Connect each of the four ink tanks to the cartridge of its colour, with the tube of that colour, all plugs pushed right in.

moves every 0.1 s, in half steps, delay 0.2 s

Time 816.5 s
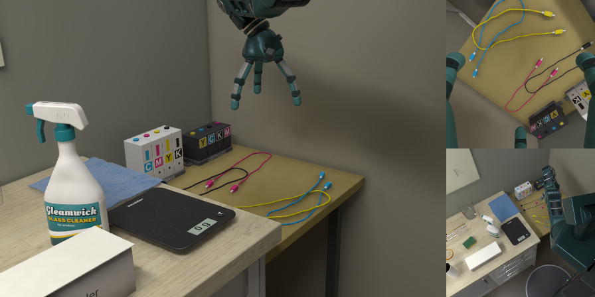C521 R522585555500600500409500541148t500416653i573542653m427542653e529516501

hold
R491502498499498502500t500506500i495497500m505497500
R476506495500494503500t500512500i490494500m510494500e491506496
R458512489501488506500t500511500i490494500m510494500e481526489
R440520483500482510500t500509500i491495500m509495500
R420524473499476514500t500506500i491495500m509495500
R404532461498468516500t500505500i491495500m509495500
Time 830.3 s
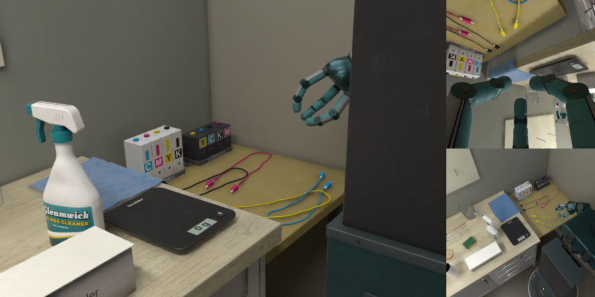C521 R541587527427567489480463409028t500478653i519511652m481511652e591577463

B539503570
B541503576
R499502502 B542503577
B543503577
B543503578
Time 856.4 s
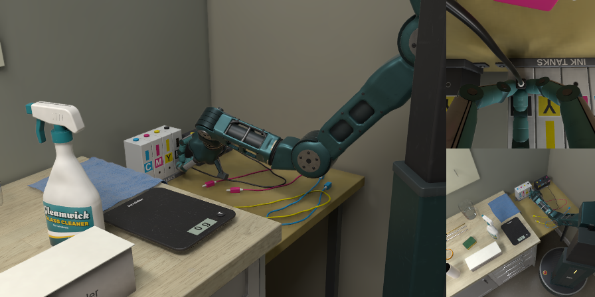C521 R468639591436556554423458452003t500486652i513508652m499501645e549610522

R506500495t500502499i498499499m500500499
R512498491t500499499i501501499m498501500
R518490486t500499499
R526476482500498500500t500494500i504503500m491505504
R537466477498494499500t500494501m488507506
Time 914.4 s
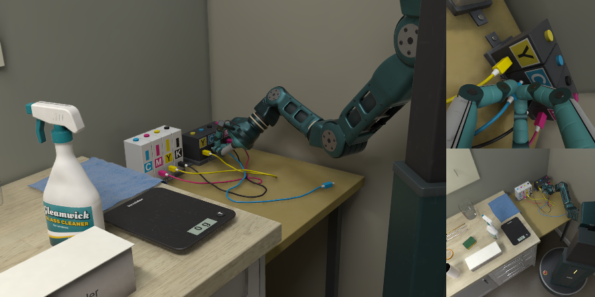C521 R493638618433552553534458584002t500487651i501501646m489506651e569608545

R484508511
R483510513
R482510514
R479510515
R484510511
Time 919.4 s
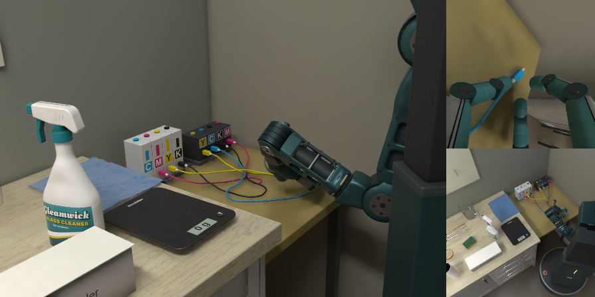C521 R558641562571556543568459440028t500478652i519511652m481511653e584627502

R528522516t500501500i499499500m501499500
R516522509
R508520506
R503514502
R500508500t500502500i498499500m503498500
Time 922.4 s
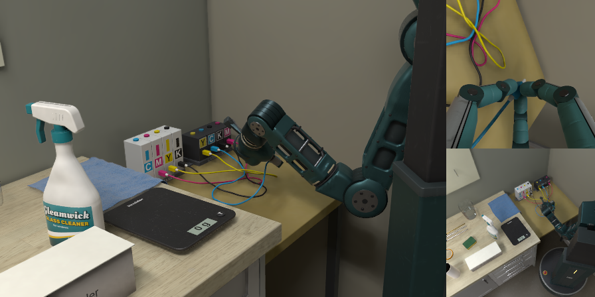C521 R525626563534556576590458490008t500486652i507504649m488507652e573625503

R425496497499446502500t500509496i496498498m512493494
R427500498500448500500t500510496i496498498m512493493
R425504497500448500500t500508497i499500500m510494495
R424506499499446502500t500507497i502501501m509495495
R424508499499446502500t500508496i501501500m510494494
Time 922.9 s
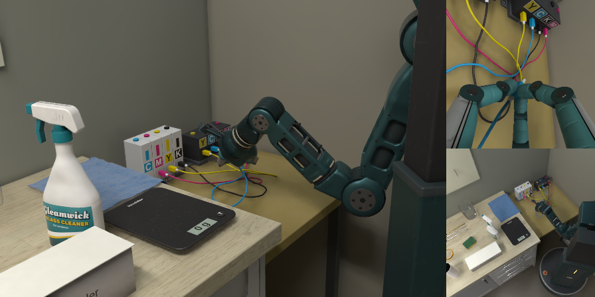C521 R501625562490556583582458538004t500486652i503502647m488507652e572624505

R420510501500446500500t500509495i499500499m512493493
R417514501500446500500t500510495i498499499
R412520502499446502500
R408526504499448502500
R414528506500456500500
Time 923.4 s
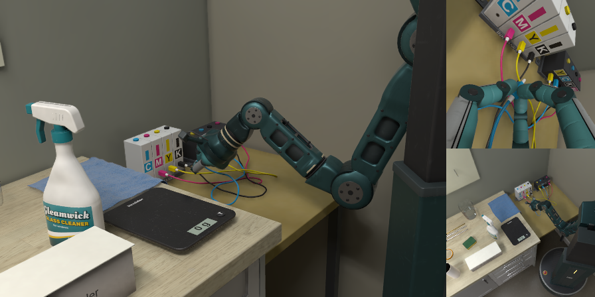C521 R478628561451556567554458573004t500486652i503502647m488507652e567622511

R422530507500466500500
R438530509500478500500
R454526508
R470520507
R480514507
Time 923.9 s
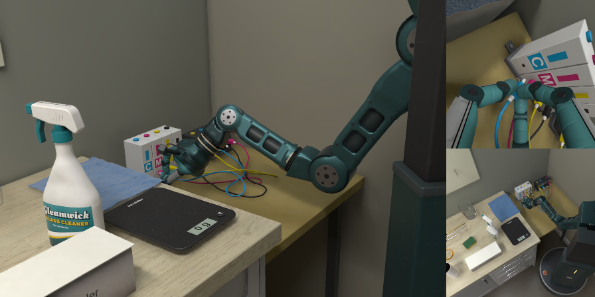C521 R458636563436556552533458585004t500486652i503502647m488507652e557616518

R488510506t500506497i503502501m508495495
R493506502t500504498i506503503m505497497
hold
R499500502
hold
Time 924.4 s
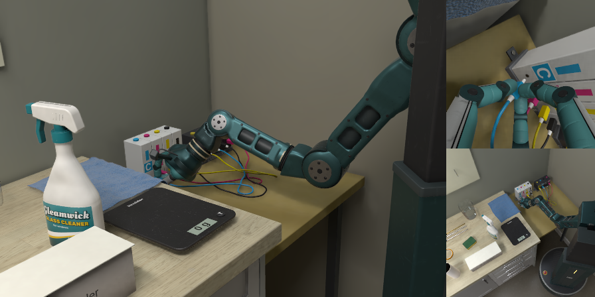C521 R455638564436556552533458585008t500486652i507504649m487507652e554614519

hold
R499500502
R496500505
R495500506
R494500505500498500500
R494500505
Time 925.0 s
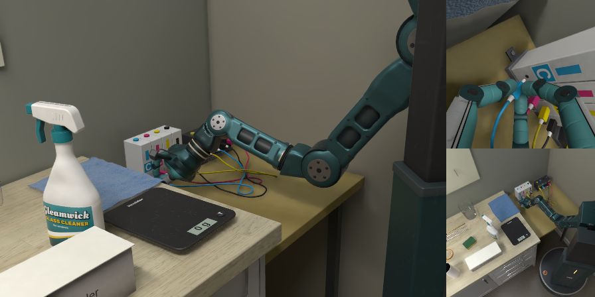C521 R454639565436556552533458585009t500486652i508505649m487507652e554613520

R494500505
R495500504
R496500502
hold
hold
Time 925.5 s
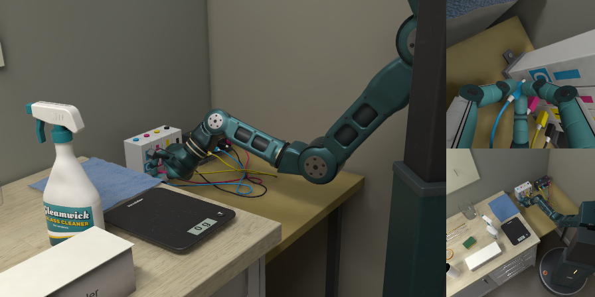C521 R452639566435556552532458585009t500486652i508505649m487507652e552612521

R498500503502500504500t500505498i499499500m508495497
R498502503505500506500t500509496i494496497m513493494
R496502505505500506500t500515493i488493492m519489489
R494502505t500518490i484491489m523487484
R491502508t500521488i486492489m526485481
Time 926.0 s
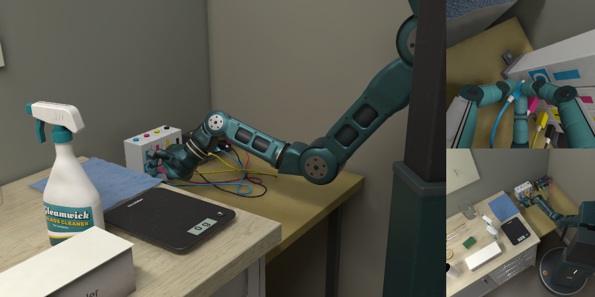C521 R452639567434553553533458584007t500486652i507504649m488507652e553613520

R488502509t500523486i485491488m529483478
R488504509t500525484i483490485m531482475
R487504510t500526483i482489484m532481473
R486504512
R485506514
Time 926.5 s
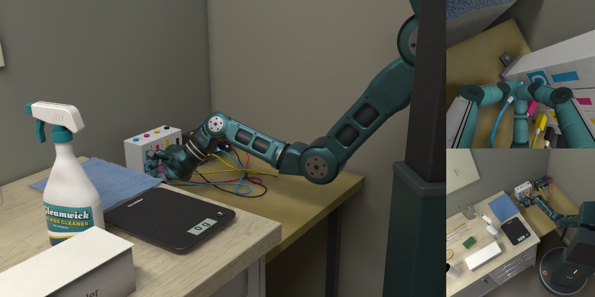C521 R451639567433552553534457584002t500487652i501501646m488507652e553612520

R482506514
R481506516
hold
hold
R494502505
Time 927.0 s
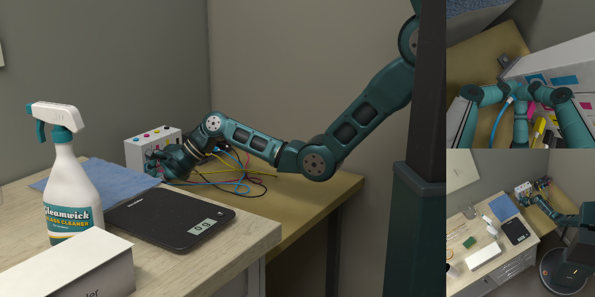C521 R450639568433552553533457584001t500487651i501501645m489507651e551611521

R500500500t500519489i489494491m525486482
R501500498t500504497i504502502m508495495
R502500497t500494501i514508507m496502501
R505498496t500493501i517510507m494503501
R508498493t500495501i513507506
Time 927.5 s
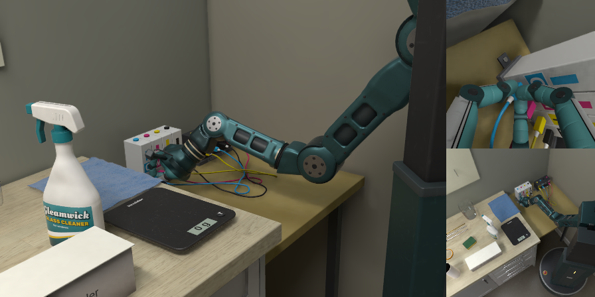C521 R450639568433552553534457584003t500486652i502501646m488507652e552612521

R513496490498500499500t500496500i507504502m494503500
R517490487t500498500m494503500
R523476482t500493500i507504500m489506500
R529462477t500490500i509505500m488507500
R536446472i508505500m493504500
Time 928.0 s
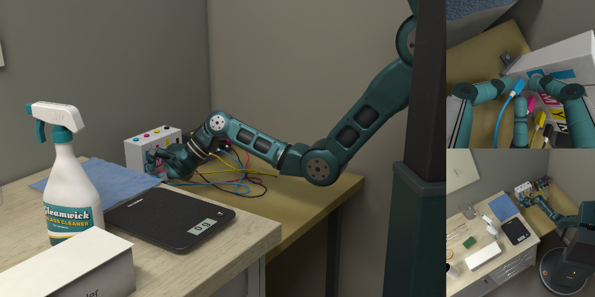C521 R453637566433552553533458584024t500479652i517510653m482510652e554614520

R541434468m498501500
R541434468
R536440472
R527452477
R519466484
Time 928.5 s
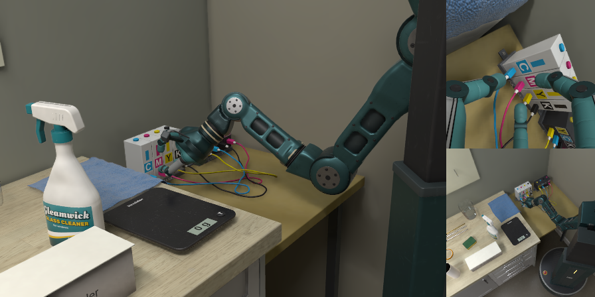C521 R463623558433552553533458584045t500469652i526515653m473516652e559617516

R513478490
R508486493
R504492498
hold
hold
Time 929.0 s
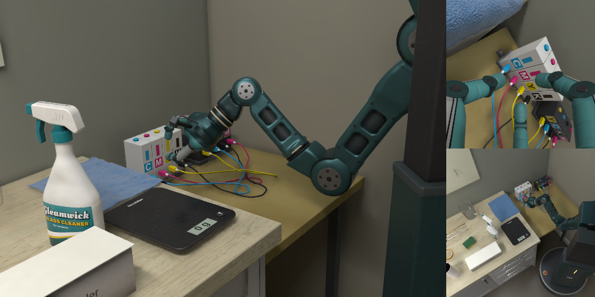C521 R468614554433552553533458584045t500469652i527515653m473515652e559617515

hold
hold
hold
hold
hold
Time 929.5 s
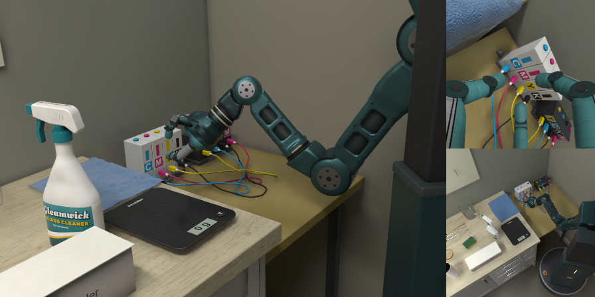C521 R468614554433552553533458584045t500469652i527515653m473515652e559617515

hold
hold
hold
hold
hold
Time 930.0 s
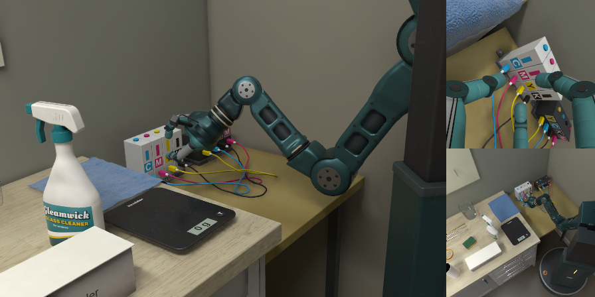C521 R468614554433552553533458584045t500469652i527515653m473515652e559617515

done
